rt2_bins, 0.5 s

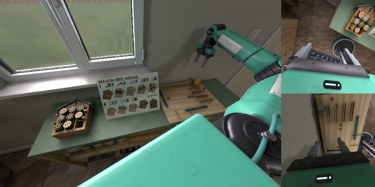R 479 -736 282, 0 1 -100, -98 19 0, 62. L 492 505 443, 0 0 -100, 0 -100 0, 110. Base. Head -28 48. Camera 123 -38 656, 59 -32 -74, -48 -88 0

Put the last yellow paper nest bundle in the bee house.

0 122 56 66 127 128 113 111 128 128 128 128 128 128 0 128 128 128 128 128
